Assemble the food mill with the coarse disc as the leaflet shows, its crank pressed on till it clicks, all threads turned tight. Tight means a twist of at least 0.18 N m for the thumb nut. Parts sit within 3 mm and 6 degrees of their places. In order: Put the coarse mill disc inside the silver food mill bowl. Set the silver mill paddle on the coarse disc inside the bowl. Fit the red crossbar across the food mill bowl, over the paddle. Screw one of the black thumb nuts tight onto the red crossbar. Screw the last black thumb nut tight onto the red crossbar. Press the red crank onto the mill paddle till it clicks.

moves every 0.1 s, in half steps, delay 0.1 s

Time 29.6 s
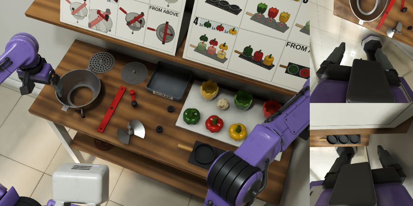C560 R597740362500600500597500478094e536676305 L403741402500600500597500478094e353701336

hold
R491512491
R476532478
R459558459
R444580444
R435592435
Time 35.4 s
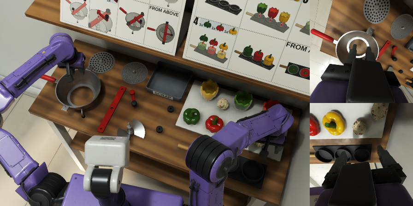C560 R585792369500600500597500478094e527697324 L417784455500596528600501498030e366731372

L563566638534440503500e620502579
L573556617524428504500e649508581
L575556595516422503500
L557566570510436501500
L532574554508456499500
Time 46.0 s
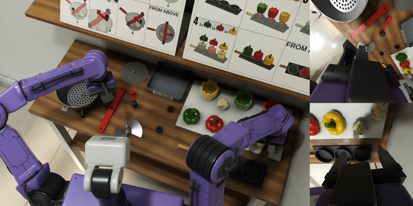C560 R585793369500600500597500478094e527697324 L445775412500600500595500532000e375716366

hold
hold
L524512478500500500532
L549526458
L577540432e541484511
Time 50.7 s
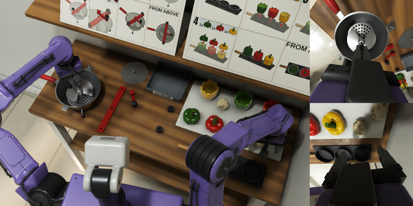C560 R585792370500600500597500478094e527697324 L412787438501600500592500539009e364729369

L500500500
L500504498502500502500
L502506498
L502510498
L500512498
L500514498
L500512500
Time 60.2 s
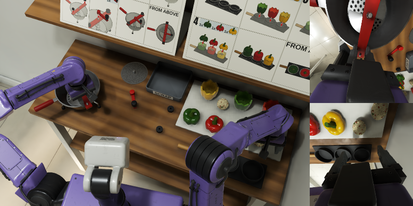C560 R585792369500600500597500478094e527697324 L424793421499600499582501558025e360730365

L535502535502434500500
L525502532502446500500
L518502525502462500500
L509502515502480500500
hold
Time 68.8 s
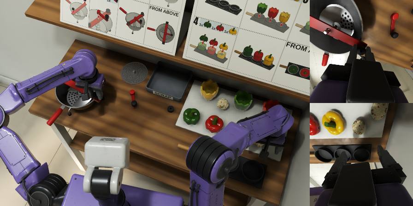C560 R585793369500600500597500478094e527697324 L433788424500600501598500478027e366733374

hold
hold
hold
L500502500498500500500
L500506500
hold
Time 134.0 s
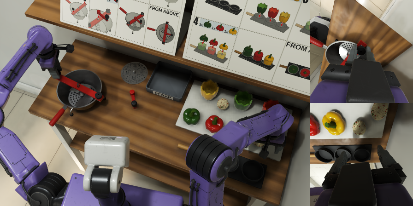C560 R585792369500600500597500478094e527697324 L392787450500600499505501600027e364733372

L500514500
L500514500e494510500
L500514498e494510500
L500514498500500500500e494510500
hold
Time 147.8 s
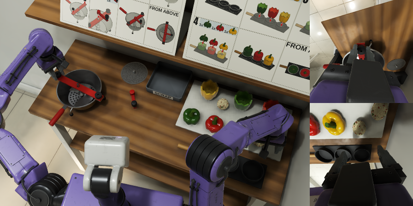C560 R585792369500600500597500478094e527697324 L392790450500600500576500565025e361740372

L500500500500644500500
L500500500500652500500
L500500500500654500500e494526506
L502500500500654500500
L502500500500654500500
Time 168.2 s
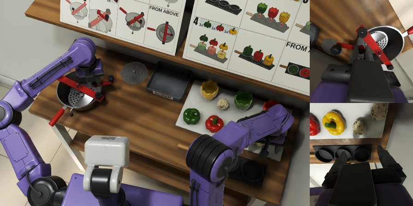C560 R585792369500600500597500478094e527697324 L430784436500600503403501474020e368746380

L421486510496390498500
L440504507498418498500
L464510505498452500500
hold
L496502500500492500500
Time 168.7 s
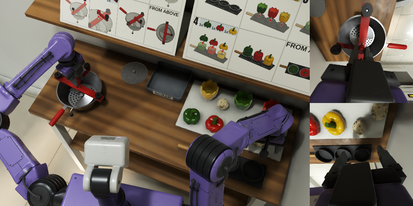C560 R585792369500600500597500478094e527697324 L414781438500600500447500415020e361743374

L500500500500498500500
hold
hold
L500502498500502500500
L500504498500504500500
L500508498
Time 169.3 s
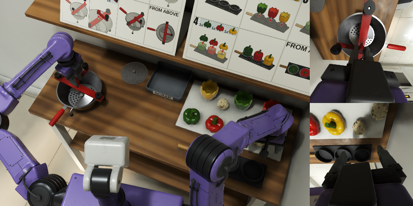C560 R585792369500600500597500478094e527697324 L414782438500600500448500414020e361743374

L500512498
L500514500
L498514500
L500514500
L500514500
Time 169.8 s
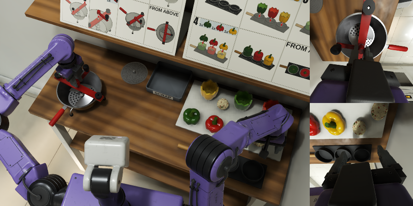C560 R585792369500600500597500478094e527697324 L414784438500600500447500415020e361744374

L500514500
L500514500
L500514498
L500514498
L500512500
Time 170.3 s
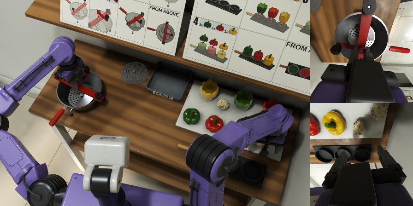C560 R585792369500600500597500478094e527697324 L414788437500600500448500415020e360745374

hold
L500504500
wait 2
L500510500
L500516500
L500522500
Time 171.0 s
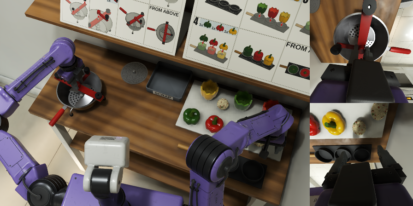C560 R585792369500600500597500478094e527697324 L414788437500600500448500415020e360745374

L500528500
L500530502
hold
hold
L500526500
L500516500
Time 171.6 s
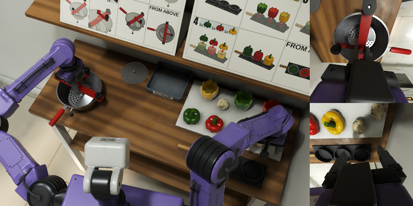C560 R585792369500600500597500478094e527697325 L414788437500600501448501415020e360745374

L500504500498498500500
L500498500498496500500
L500494500498494500500
hold
L500492500
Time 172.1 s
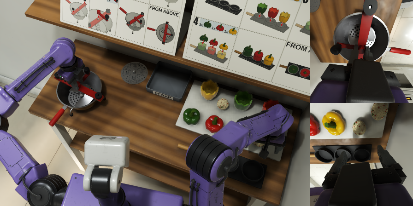C560 R585793370500600500597500478094e527697324 L414788438500600500449500414020e360745374

hold
hold
hold
L500502500
L500504498500500500516
L500506498
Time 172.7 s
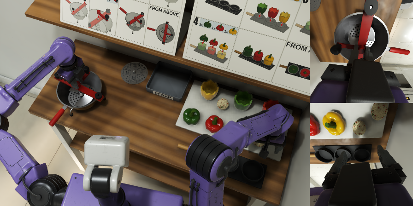C560 R585792369500600500597500478094e527697324 L414788438500600500450500413026e360745374

hold
hold
L500496500
L500478500
L498456498
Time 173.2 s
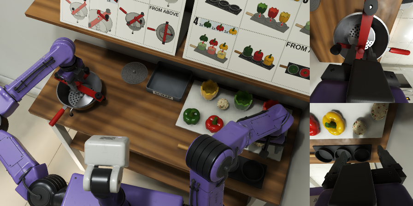C560 R585792369500600500597500478094e527697324 L414788437500600500450500413036e360744374

L493442485e497486492
L487438467
L476438444
L468440426
L466446424
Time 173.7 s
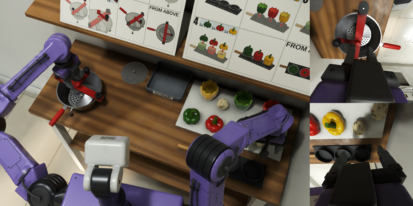C560 R585793370500600500597500478094e527697324 L411776432500600500450500413036e357742369

L473458436
L483474459
hold
hold
hold
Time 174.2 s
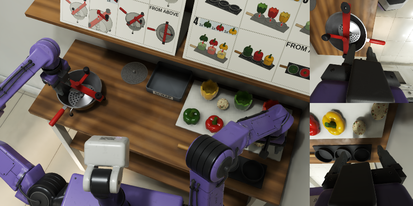C560 R585792369500600500597500478094e527697324 L407770421500600500450500413036e352741363

hold
hold
hold
hold
hold
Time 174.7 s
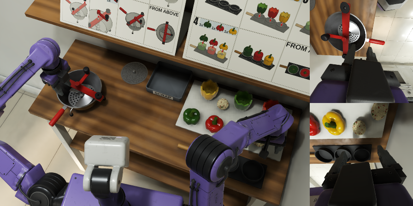C560 R585792369500600500597500478094e527697324 L407770421500600500450500413036e352741363

hold
hold
hold
hold
hold
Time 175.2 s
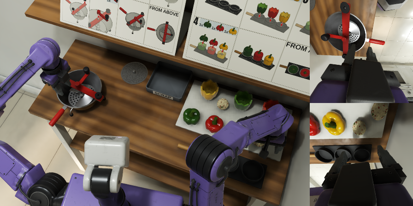C560 R585792369500600500597500478094e527697324 L407770421500600500450500413036e352741363

done
